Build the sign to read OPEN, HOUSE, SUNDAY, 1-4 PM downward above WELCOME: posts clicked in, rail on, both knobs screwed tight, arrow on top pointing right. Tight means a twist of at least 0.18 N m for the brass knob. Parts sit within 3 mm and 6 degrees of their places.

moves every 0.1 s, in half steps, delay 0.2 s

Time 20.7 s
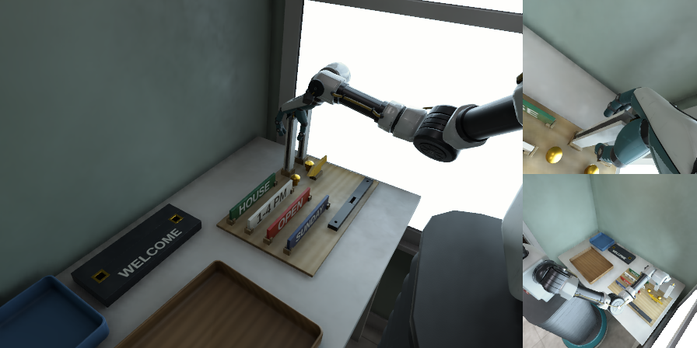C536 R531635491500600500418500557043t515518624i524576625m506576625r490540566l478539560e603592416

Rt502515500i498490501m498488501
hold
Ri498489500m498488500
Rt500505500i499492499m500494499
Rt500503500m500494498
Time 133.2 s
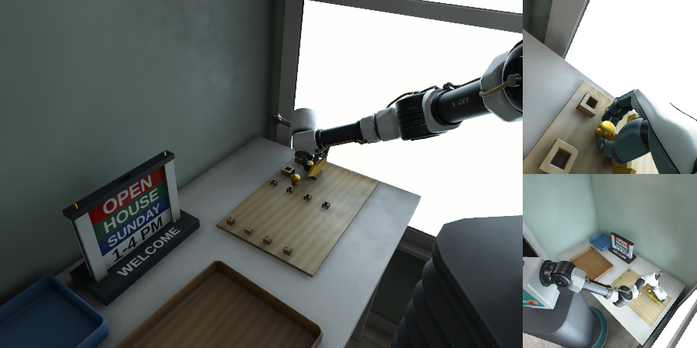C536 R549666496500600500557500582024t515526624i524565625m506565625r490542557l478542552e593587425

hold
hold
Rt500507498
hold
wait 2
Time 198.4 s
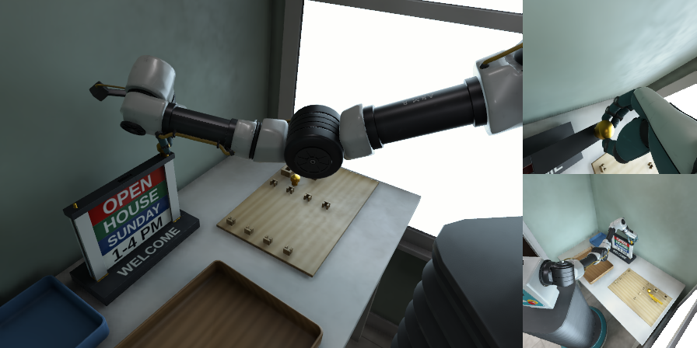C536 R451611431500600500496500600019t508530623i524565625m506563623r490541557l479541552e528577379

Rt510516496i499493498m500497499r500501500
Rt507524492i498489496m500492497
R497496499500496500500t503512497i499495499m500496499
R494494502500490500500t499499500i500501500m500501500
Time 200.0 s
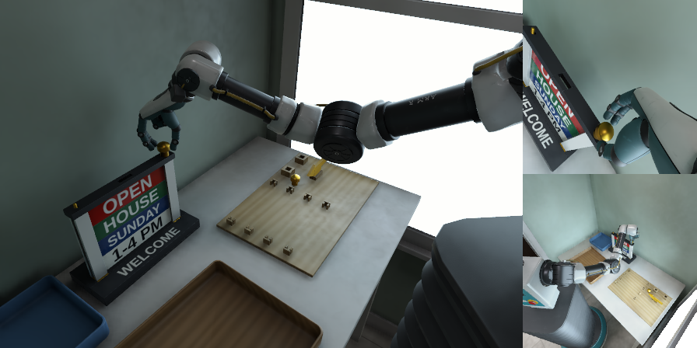C536 R449611431501600501400501508033t514522624i523571625m506569624r490542557l478541551e545585402

hold
Rt501501500
hold
hold
hold
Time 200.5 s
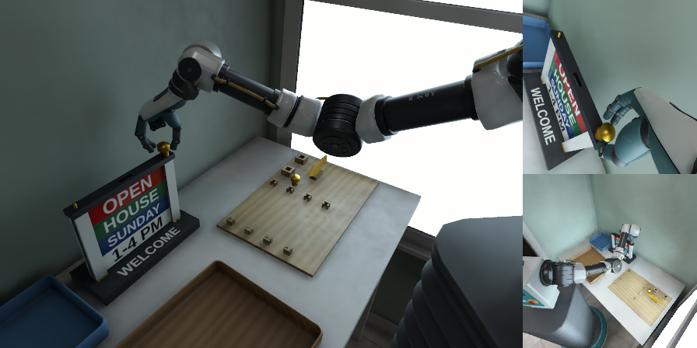C536 R449611430500600500400500494033t514522624i523571625m506569624r490542557l478541551e545582404

R502496499
R499498498
Rt500500501
hold
R504496498
Rt500502500
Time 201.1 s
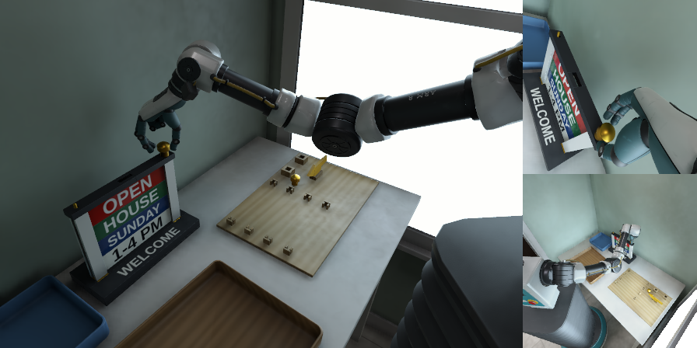C536 R449611431500600500400500494034t515521624i523571625m506569624r490542557l478541551e544582404

R506496498i501491501m501497501r500498509l501498508
R507496495
Ri500495500m500497501
Ri500497499m500495500
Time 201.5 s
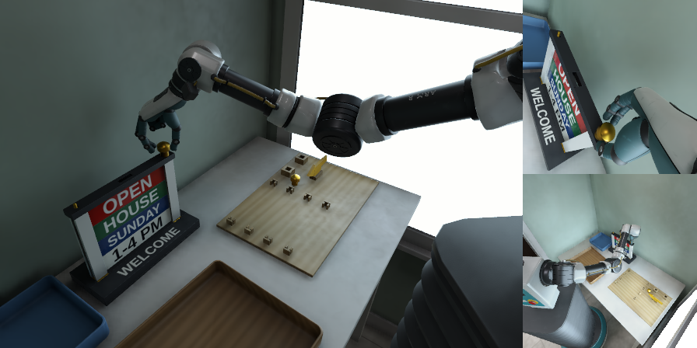C536 R449611430500600500400500494029t514522625i524565626m506567625r490540563l479539557e545583404

R503496497t501502500i500498499m500498500
Rt502516497i499491498m500494498r500500499l500500499
Rt503528491i498485495m499490495r500500497l500500497
Rt504534487i497482494m499486493
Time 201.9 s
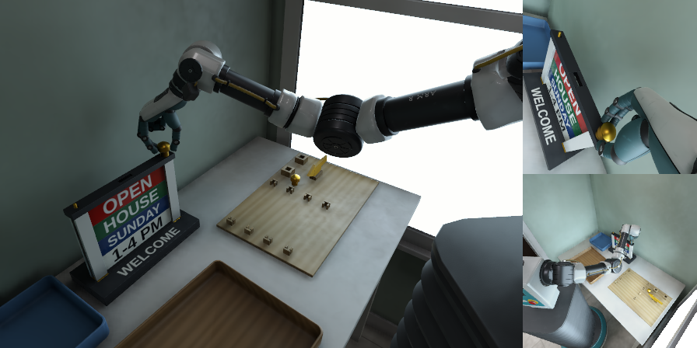C536 R449611430500600500400500494024t515524625i524562625m506564625r490540565l479539559e545583404

Rt504533487i497483493r500500497
Rl501499497
Ri496483493
hold
hold
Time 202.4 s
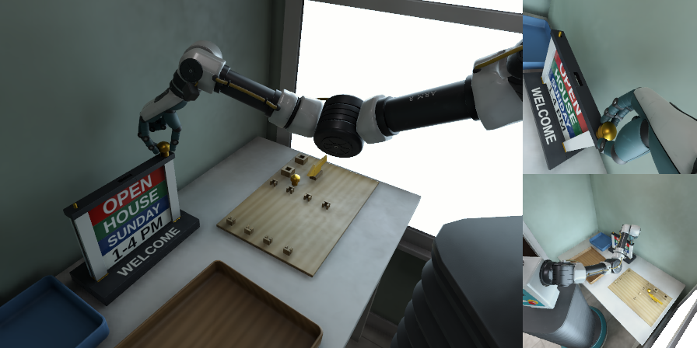C536 R450612430500600500400500494021t515526624i525561625m506563624r490540562l479539555e545583404

hold
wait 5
R502496499500516500500
R502496499500530500500
R502496499503538501500
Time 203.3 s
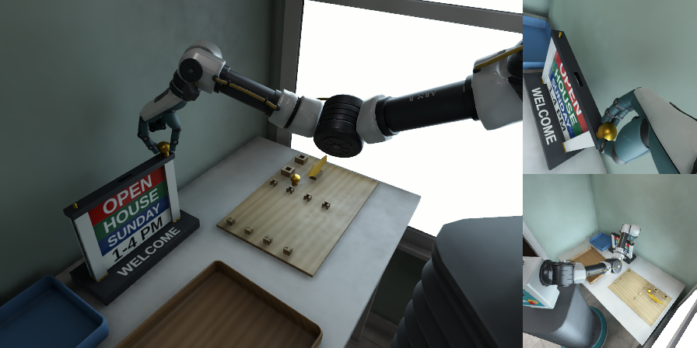C536 R450612430500600499400500498021t513526624i524561625m506563624r490540561l479538554e546583404

R500496500503536501500
R500494500500522500500
R503494501500510500500
hold
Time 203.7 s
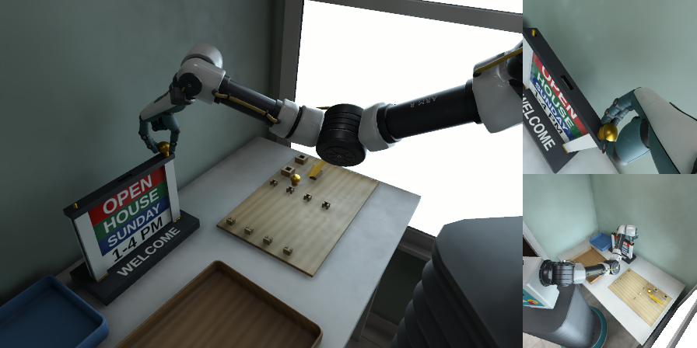C536 R449612430500600500402500520020t509526624i524560625m506564625r490540561l479538554e546586401

hold
R503494501502516499500
R501496502502532499500
R501494502502538499500
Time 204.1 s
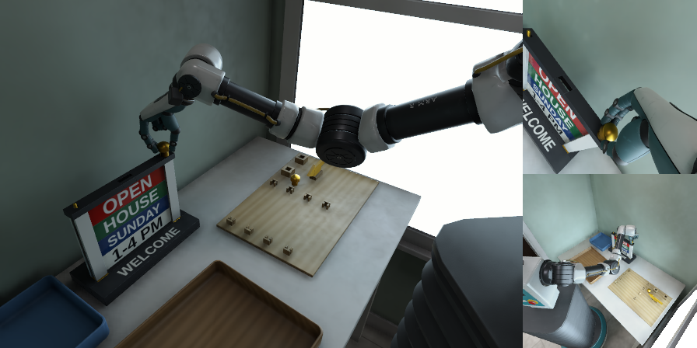C536 R449612430500600500403500525020t508526623i524559625m506564625r490540561l479538554e546587400

R502494504502538499500
R503494503500526500500
hold
hold
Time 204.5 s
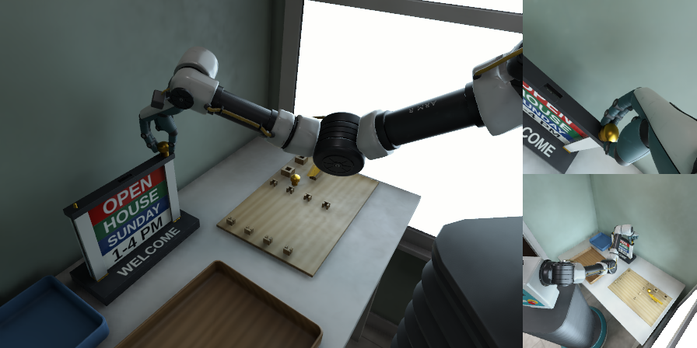C536 R449612429500600499411500546019t504527623i523557624m506564624r490540561l479538554e544588396

R504494505502512499500
R504494505502522499500
R503494503502526499500
R503494503502524499500
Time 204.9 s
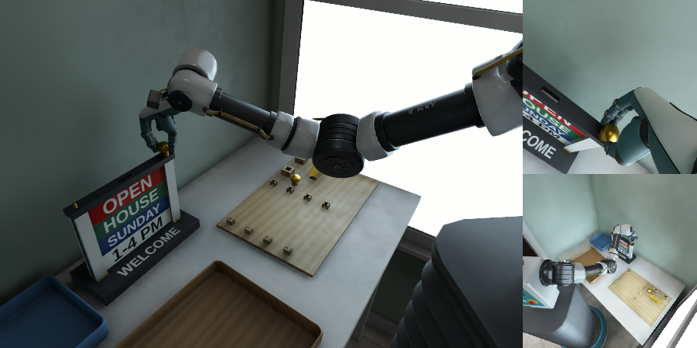C536 R449612429500600499415500553018t503527623i523557624m506564624r490540561l479538554e543589395

R504494505502516499500
hold
R506494504
hold
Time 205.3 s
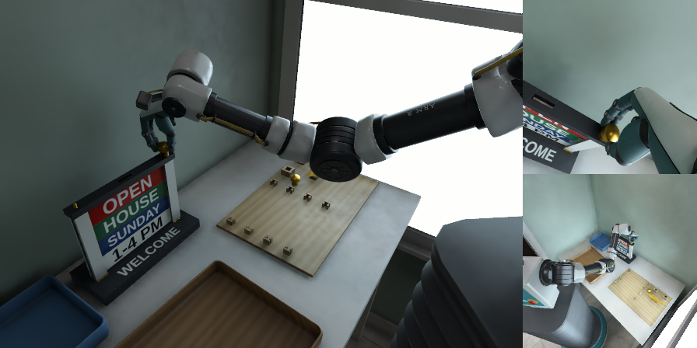C536 R449612429500600500420500561018t502527622i523556624m507564624r490540561l479538554e542589393

Rt513524493i498491496m499489495
R506494504502494499500t505508499i499497499m500496499
R506494504502484499500t500499500i500501500m500501500
R506494504500482500500t500497500i500503500m500503500
R506494504500484500500t500496500i500505500m500505500
R505496502502488499500t507493501i501515501m500510501r500500502l500500502
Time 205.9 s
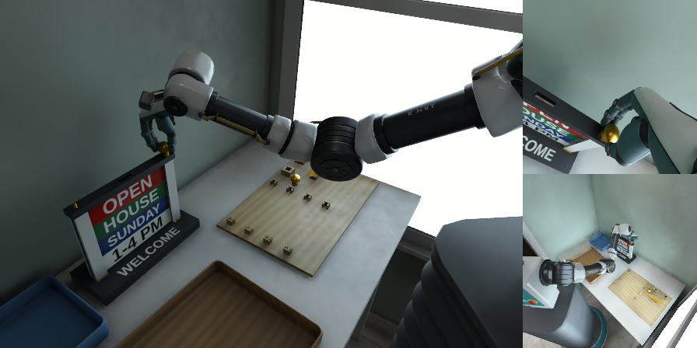C536 R449612430500600500416500554022t502525623i524558624m507565625r490540561l479538554e543589395

R504494498501492497500t510494502i500516501m500506501
R503482497t510497501r500500502l500501504
R503468497500500500500t507501501i499504500r500500502l500500503
R512454502501504502500i500499500r500500502l500501503
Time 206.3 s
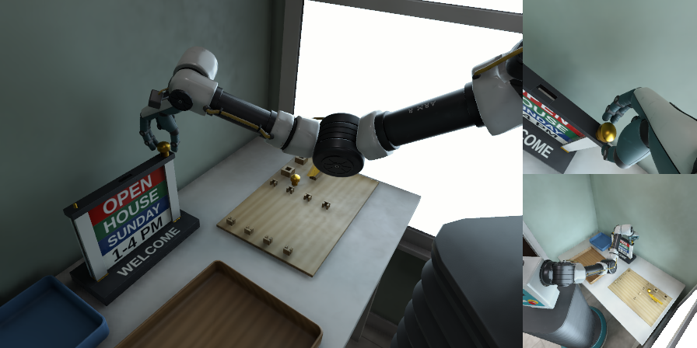C536 R449611431501600500412500547040t509518624i524573625m507574625r490540563l479538556e543588396

R523448510500510500500r500500502
R546470522500520500500t501501500
R568500533500530500500t501500500
R576522538500536500500
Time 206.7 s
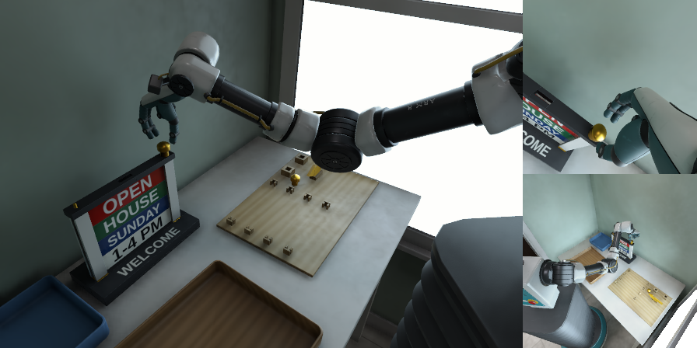C536 R452602432500600500415500552039t514520625i524574625m507573625r490540565l479539559e545587400

R577530540500536500500
R576536538500534500500
R578540537499536498500
R575542536499536498500
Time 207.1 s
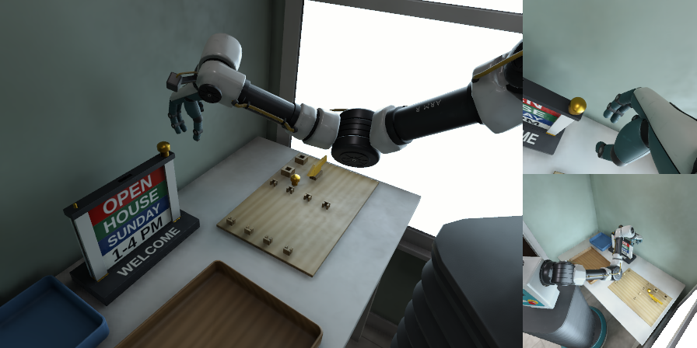C536 R468608441500600500430499572038t515520625i524574625m507573625r490540566l479539559e561591410

R574542537500534500500
R574544539500534500500
R574546539500536500500
R575548536500536500500
